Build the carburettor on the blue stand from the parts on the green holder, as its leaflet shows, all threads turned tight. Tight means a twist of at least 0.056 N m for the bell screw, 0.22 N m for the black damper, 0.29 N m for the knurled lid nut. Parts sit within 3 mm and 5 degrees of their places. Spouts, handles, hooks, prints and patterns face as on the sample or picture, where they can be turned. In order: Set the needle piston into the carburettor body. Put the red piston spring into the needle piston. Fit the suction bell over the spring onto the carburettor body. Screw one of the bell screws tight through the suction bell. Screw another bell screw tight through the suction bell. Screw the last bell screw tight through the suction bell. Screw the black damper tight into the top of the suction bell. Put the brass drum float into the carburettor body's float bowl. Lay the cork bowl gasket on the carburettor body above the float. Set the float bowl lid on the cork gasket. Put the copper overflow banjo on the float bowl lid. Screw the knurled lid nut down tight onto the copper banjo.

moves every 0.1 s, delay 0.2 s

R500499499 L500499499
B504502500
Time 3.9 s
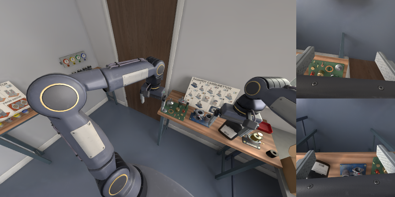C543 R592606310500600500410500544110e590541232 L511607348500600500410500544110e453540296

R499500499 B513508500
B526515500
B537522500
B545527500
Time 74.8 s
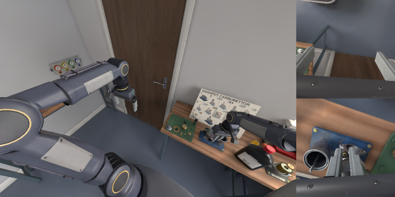C543 R617664326500600500400500508012e611561261 L474607346500600500410500544110e438542276

R478503493501481500500e501499497
R479505496500482500500e502501500
R479506500500482500500
R479507504500482500500
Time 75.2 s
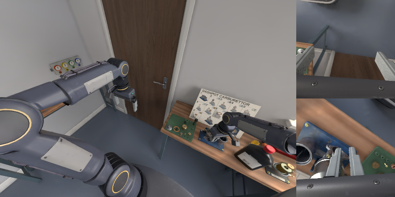C543 R608664323500600500402500480012e611560259 L474607346500600500410500544110e438542277

R480507507500482500500
R480507509500481500500
R483507511500482500500
R483507512500481500500
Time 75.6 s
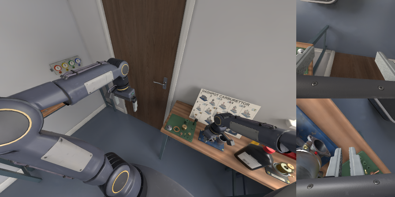C543 R599667326500600500412500453012e610562264 L474607346500600500410500544110e438542277

R484506514500482500500
R485507514501482500504
R484507515501481500500
R485507515500481500500
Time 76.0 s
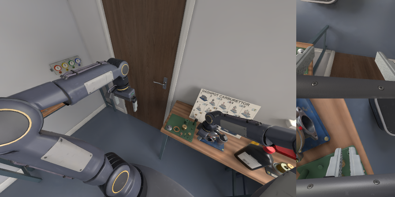C543 R592671332500600500428500430012e610567271 L474607346500600500410500544110e438542276

R486507514500482500500
R486508514500482500500
R485509515501482500500
R486510513501482500500
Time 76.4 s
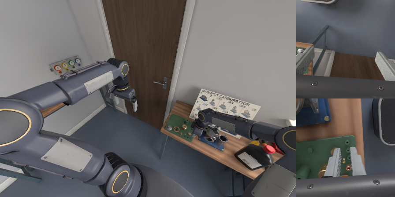C543 R586674339500600500451500413016e608573279 L474607346500600500410500544110e438542276

R488511511500482500500
R491512509500484500500
R495508504500491500500
R499502500
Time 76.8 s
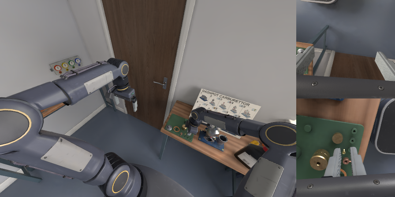C543 R580679344500600500477500403016e607579285 L474607346500600500410500544110e438542276

hold
hold
hold
R500503499
R501507499
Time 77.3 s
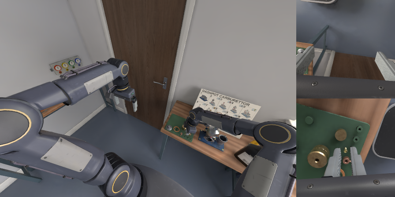C543 R579681345500600500482500402016e607579285 L474607346500600500410500544110e438542276

R501510500e503508503
R500510500501500500500e503508503
R500506499
hold
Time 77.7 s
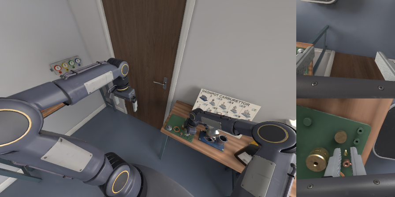C543 R580684345500600500481500402016e608582287 L474607346500600500410500544110e438542276

R500499499
R500499499500500500490
hold
hold
hold
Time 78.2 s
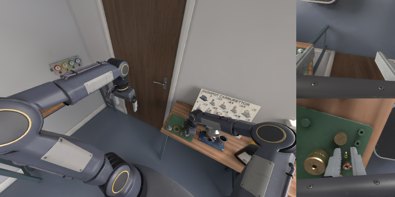C543 R580685345500600500481500402016e608582287 L474607346500600500410500544110e438542276

hold
hold
R500499499500500500497
hold
hold
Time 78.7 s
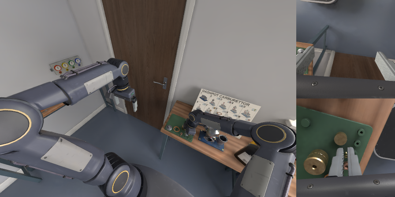C543 R580685345500600500481500402006e608582287 L474607346500600500410500544110e438542276

R500495499
R502488500500499500500
R513477503500494500500
R527469506500490500500
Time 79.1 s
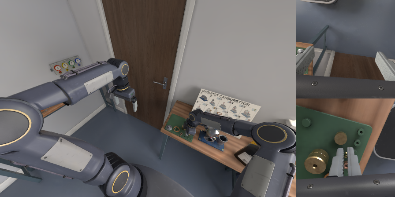C543 R580683345500600500482500402006e608581286 L474607346500600500410500544110e438542276

R538467509500487500500
R543470511500486500500
R545472511500486500500
R546472511500486500500
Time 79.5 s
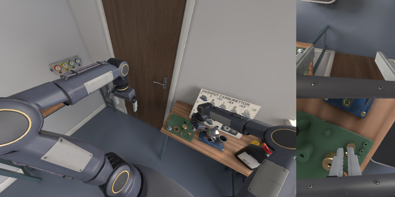C543 R595669350500600500500500400006e613579280 L474607346500600500410500544110e438542276

R546473510500486500500
R546473507501486499500
R546473501501485499500
R544477493500485500500
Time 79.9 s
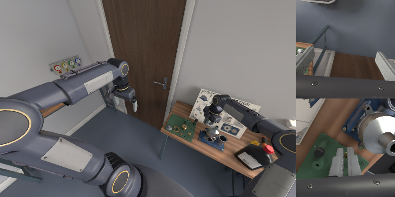C543 R615657354500600500522500402006e616581277 L474607346500600500410500544110e438542276

R533497481500486500500e515504484
R518518474500486499500
R508527480500489499500
R502525492500492500500
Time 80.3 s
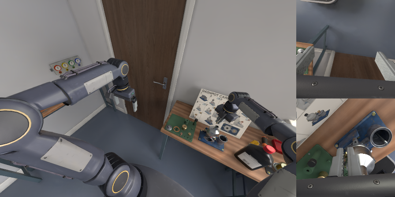C543 R630656347500600500543500410006e622582270 L474607346500600500410500544110e438542276

R500517497
R499506499
hold
hold
